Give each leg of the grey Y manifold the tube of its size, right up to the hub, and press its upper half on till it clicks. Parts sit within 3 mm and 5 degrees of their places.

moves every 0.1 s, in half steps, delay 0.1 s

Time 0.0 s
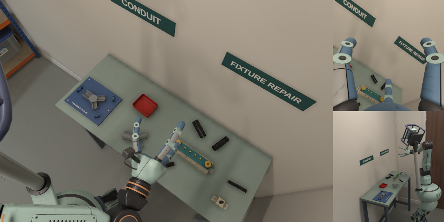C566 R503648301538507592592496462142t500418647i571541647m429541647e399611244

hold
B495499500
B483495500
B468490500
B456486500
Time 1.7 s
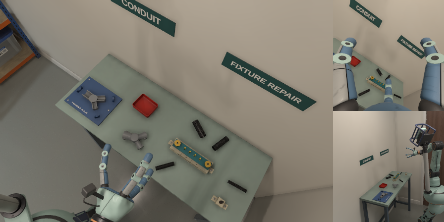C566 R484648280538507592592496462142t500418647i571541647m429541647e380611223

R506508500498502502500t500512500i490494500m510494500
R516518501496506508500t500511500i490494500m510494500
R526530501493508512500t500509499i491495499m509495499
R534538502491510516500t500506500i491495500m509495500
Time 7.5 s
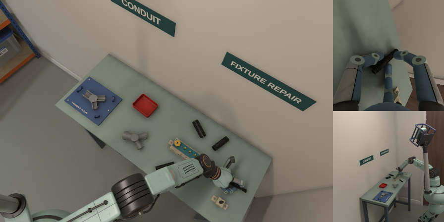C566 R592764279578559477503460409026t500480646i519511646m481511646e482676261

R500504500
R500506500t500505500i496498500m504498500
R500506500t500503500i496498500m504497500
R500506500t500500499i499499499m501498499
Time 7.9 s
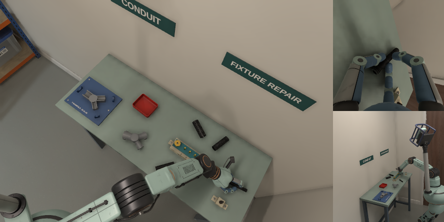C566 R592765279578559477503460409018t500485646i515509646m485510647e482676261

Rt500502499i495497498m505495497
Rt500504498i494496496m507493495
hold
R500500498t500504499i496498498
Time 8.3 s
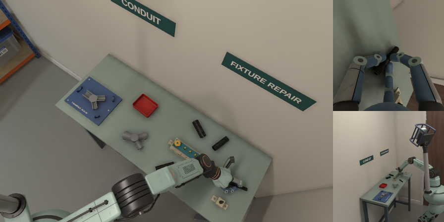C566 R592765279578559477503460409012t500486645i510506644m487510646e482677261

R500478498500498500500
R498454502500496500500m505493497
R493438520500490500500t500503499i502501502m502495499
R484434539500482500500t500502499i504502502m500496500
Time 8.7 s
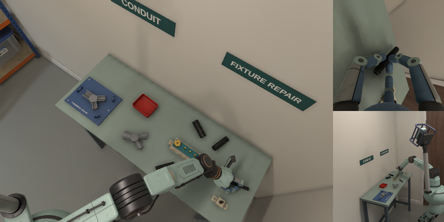C566 R592758279578558479505460409010t500485646i507504643m487509645e481673260

R463448558500474500500
R444466569500468500500
R430478574500464500500m502496498
R424484570500462502500
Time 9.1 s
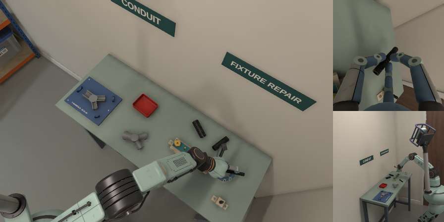C566 R581748295581558498527459413014t500485646i511506645m486509647e472657261

R420488566500462502500t500503498i499499499m504496497
R419490562500464500500t500504498i498499499m505495497
R415492561502464500500t500505498i497498499
R415494559502464502500i497498499m506494497
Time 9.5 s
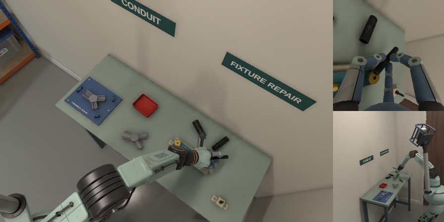C566 R562746310579558521550459424012t500485646i510505644m486509646e464646262

R413496559500464502500t500505498
R413496557500464500500t500506498i498499499
R411496557500464500500
R413496557500464500500
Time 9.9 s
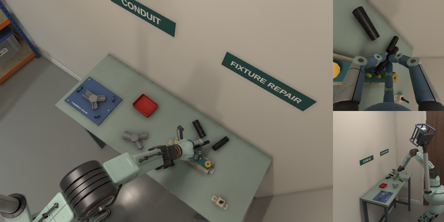C566 R542745323570559541569459440010t500486646i507504643m487509646e458640262

R413500555500464500500
R411500555502464500500
R411500553502464500500
R409500555500464502500
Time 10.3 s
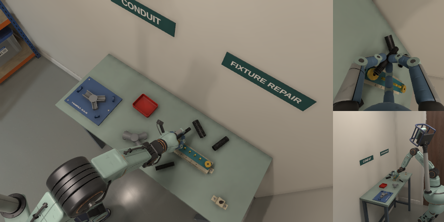C566 R525745333559558556581459457010t500486646i507504643m487509646e454637263

R409500555500464502500
R409500553500464500500m505492497
R407500553502464500500
R411500551502464500500
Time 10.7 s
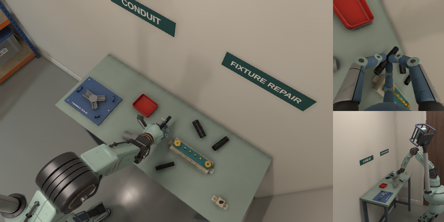C566 R504745345542559569589459480010t500486646i507504643m487509646e449635265

R407502551500462500500
R409502549500464500500
R407502547500464500500
R405504547500464502500
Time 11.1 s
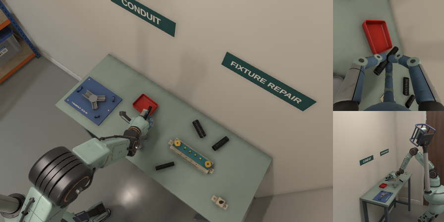C566 R480745357520559578591459508010t500486646i507504643m486509646e444635269

R403504545502464502500
R402504543502462500500
R402506537500462500500
R404508533500464502500
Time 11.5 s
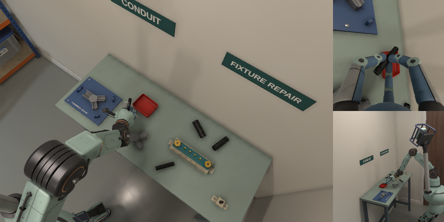C566 R458746366498559581585459532010t500486646i507504643m486509646e440636274

R408508527500466502500
R415508519500468500500
R433508510502476500500
R454506505502484502500t500504498i501501501m504493497
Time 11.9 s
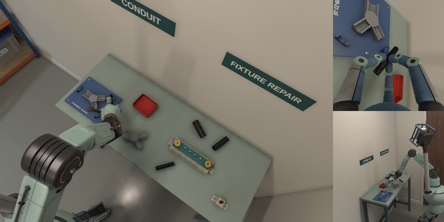C566 R440748371481559578577459549010t500486646i507504643m486509646e437638277

R476504501t500502499i504502502m501495498
R494502500500496500500
hold
hold
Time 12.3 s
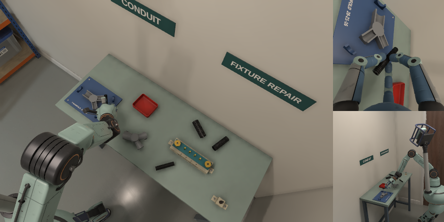C566 R436749371476559577574460554013t500485646i510506644m485509646e436639279

hold
hold
R484502493500498500500
R465506486498494500500
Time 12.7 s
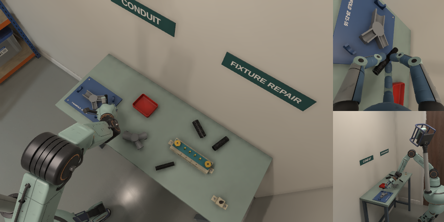C566 R435749371476559577574460554014t500485646i511506645m485508646e436639279

R447514479498492500500
R439524477498490500500m504497498
R449536481498492500500
R467544488498496500500
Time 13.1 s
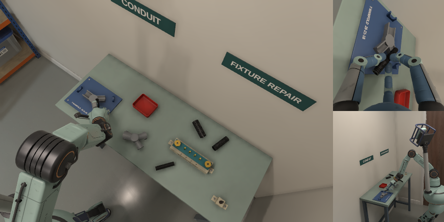C566 R424753366471560575570460559014t500485646i511506645m485509646e433638280

R484536497498498500500
R494524504
R500512504
hold
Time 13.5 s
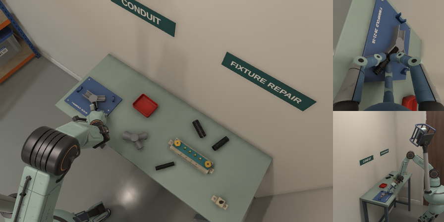C566 R420760366470561574570461560013t500485646i511506645m486509646e432643285

hold
Rt500502499m502497499
R500498500t500501500m501499500
Rt500499500i501501500m499501500
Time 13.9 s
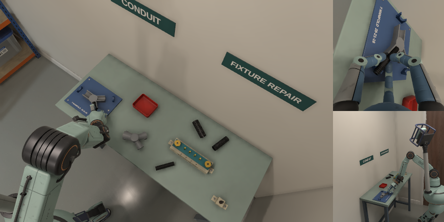C566 R421760366470561574570461560014t500485646i511506645m485510646e432643285

Rt500497500i503502500m497501500
Rt500495500i505503500m495502500
R500496500t500492500i508504501m493503500
R502482496i507504502m496502500
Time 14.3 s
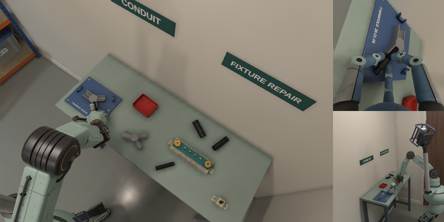C566 R421760366470561574570461560021t500481646i514508645m482511646e432643285

R506466492500504500500i505503502
R523456489500512500500i503502501
R541454488500520500500
R557472485500528500500
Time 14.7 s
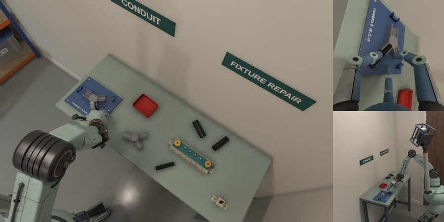C566 R424752364475561575573461556032t500476646i520511646m479513646e431638280

R567492482500534500500i501501500
R572502474500536500500
R566502468500536500500
R564502461500538498500
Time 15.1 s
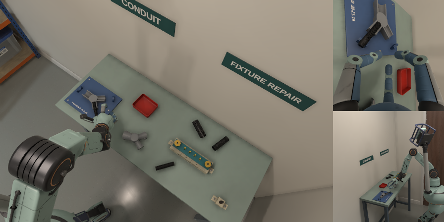C566 R439750359494560579585461536033t500476646i521512647m479513646e433634275

R562502457500538498500
R561502453500538498500
R561500451500538498500
R557502447500538498500
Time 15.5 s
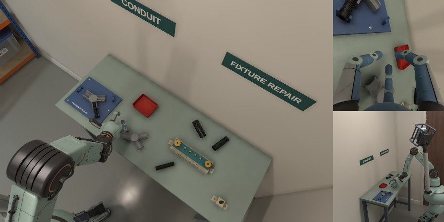C566 R455750348520560577592460507033t500476646i521512647m479513646e434631271

R555502445500538500500
R555502445500536500500
R555500443500536498500
R551500441500538498500
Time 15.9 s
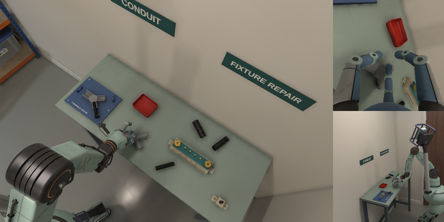C566 R468750336540560570590460482033t500476646i521512647m479513646e436630269

R547502440500538498500
R545502438498538498500
R545502438498538500500
R542502436500538500500
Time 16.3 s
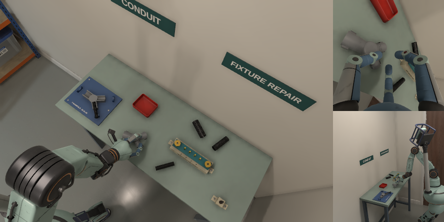C566 R478751324556560557583460461033t500476646i521512647m479513646e436629268

R538502434500538498500
R536500434500538498500
R532500432500536498500
R528500433500534500500
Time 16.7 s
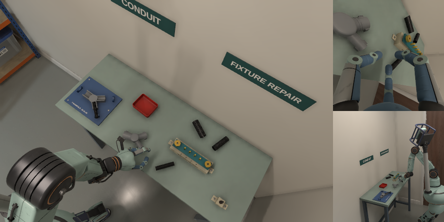C566 R486751308570559540568460439033t500476646i521512647m479513646e437629266

R523500439500532500500
R517500451498526498500
R510502466498518498500
R503502484500510500500
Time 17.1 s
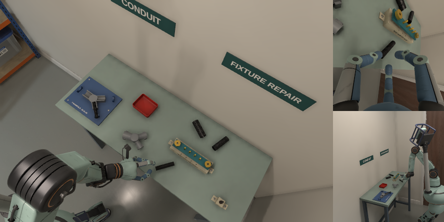C566 R491751295577559523553459426033t500476646i521512647m479513646e438629265

hold
hold
hold
hold
R518508505
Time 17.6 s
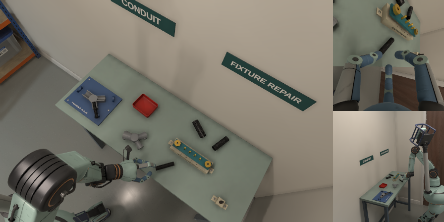C566 R491751295578559522552460425033t500476646i521512647m479513646e438629265

R538516510
R555526515
R567532518
R565536518500498500500
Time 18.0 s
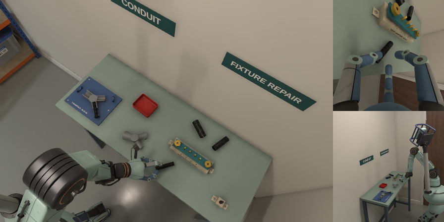C566 R501755297578559522552460425033t500476646i521512647m479513646e443633267

R555538517
R535536512
R520528505
R508516502
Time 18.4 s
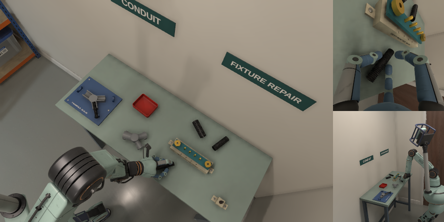C566 R511763301577559522553460425033t500476646i521512647m479513646e452641270

R502504500
hold
hold
R500502500t500504501i496498500m504497500
R500504500
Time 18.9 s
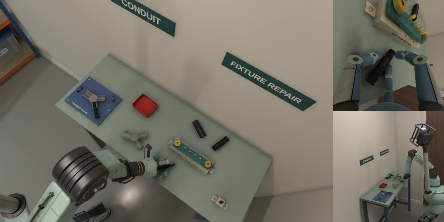C566 R512764301578559523553460425032t500477646i521512647m479513646e453643271

Rt500504500i496497500m504497500
Rt500504500i496497500m504497500
Rt500502499i497498499m503498499
Rt500505498i494497497m507496497
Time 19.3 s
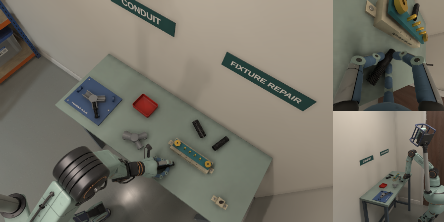C566 R512765301578559523553460425021t500482647i516509646m483511647e453643271

Rt500502498i498499498m504497497
Rt500504499i498499499m504496498
hold
R500496500m502495499
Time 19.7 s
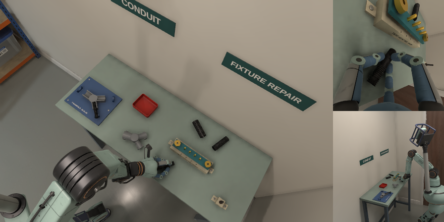C566 R512765301578559523553460425018t500482646i513507645m485511646e453643271

R500478500
R496456504
R477448517500502500500
R454454534500504500500
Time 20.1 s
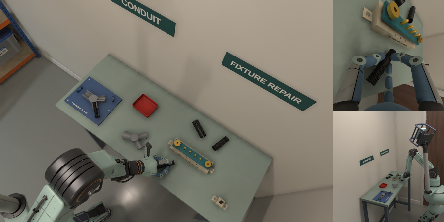C566 R511758301578559523552460425018t500482647i513507645m484511647e451639269

R433470552500506500500
R418486564500506500500
R410494569498506500500
R410498569498506500500
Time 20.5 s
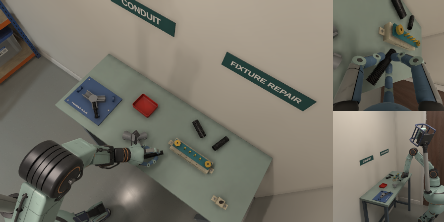C566 R493753315579559519549459423018t500482647i513507645m484510647e436634275

R410496569500508500500
R412496567500508500500
R412496567500506500500
R410496569500506500500
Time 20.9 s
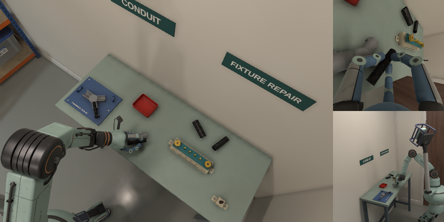C566 R473752330580559514545459420018t500482647i513507645m484510647e422637283

R410496569500506500500
R412496567500506500500
R412496567500506500500
R412496567500506500500
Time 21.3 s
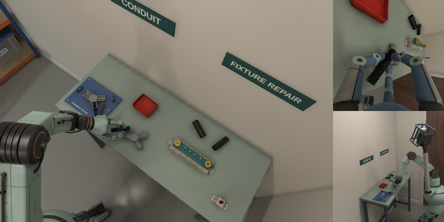C566 R454751344580559510540459418018t500482647i513507645m484510647e410642290

R410496569500506500500
R412496567500506500500
R416498564500506500500
R423498560502506500500
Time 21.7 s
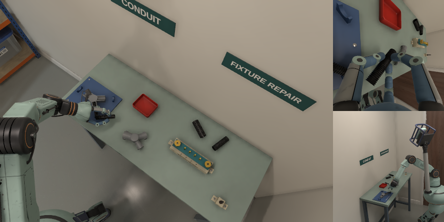C566 R437750357581559507537459417018t500482647i513507645m484510647e401648295

R439498547502504500500
R460498532500502500500
R479498517
R496500504
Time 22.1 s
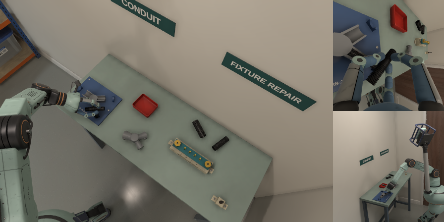C566 R425749366581559504534459415018t500482647i513507645m484510647e392657300

hold
hold
hold
hold
R507502514
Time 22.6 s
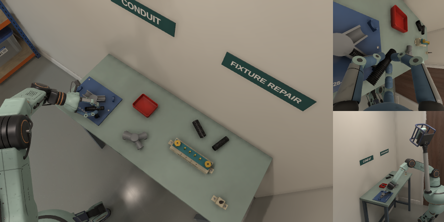C566 R425749366581559505534459415018t500482647i513507645m484510647e392657300

R516502531
R525504547500502502500
R533508560
R536516566500500502500
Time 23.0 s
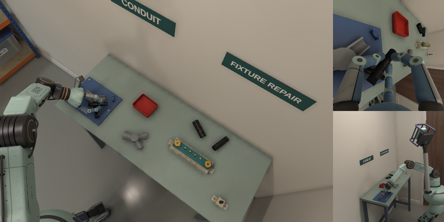C566 R429750374581559503534459415018t500482647i513507645m484510647e394662303

R535524564500500502500i499500500m505494497
R525534547t500504498i498499499
R514540529t500505498m506493496
R501532512t500506498i497498499m506492496
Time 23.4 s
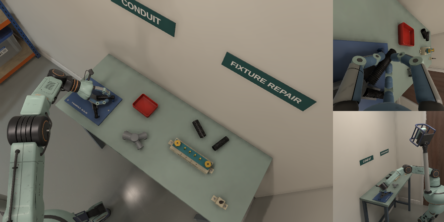C566 R435756386580560502533459415017t500482647i512507644m484510646e396676308

R496520502t500504499i500500501m504494498
R496510500i502501501m502495499
R498504500
Rt500504498i501500500m504494497
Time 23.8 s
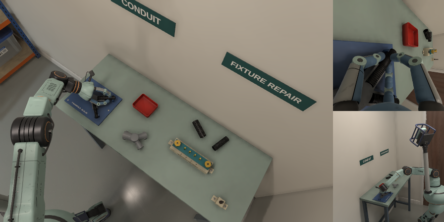C566 R435760387580560503534460415017t500483647i512507645m484511647e396681310

Rt500504498i499499499m505493497
Rt500503498m504494497
R500500500t500501500i499500500m501498500
Rt500499500i501501500m499501500
Rt500497500i504502500m497502500
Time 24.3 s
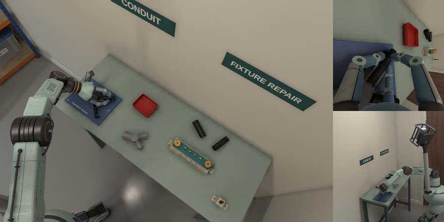C566 R435760387580560503534460415018t500482647i512507644m484511647e396681310

Rt500495500i506503501m495502500
Rt500488500i510506502m490504500
R500496500t500491500i509505502m493502500
R498480500t500495500i507504501m496501500
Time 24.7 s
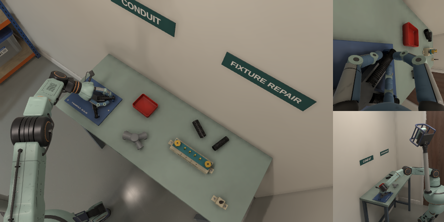C566 R435760387580560503534460415037t500472647i521512646m476514647e396681310

R496462498
R511448489500496500500
R531442478500494500500
R560456463500492500500
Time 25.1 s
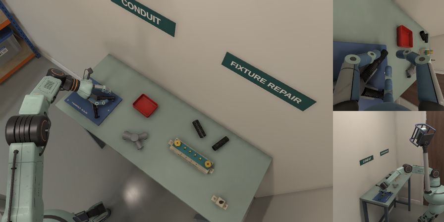C566 R437749384580560505536460416041t500471647i524514646m475514647e398669306

R583476454500490500500
R593488451500488500500
R595492451500488498500
R593494449500490498500
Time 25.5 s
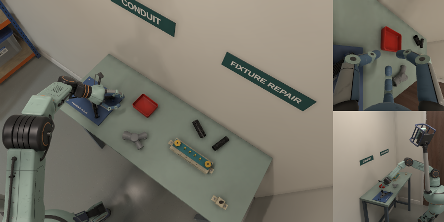C566 R454746376580559512542460419041t500471647i524514646m475514647e407657301

R595494449500490500500
R591494451500488500500
R593496449500488500500
R593498449500488500500
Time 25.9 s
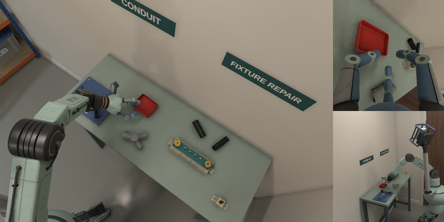C566 R475745365579559519549459423041t500471647i524514646m475514647e419648293

R595498449500488500500
R595498449500490498500
R593500451500490500500
R593500451500488500500
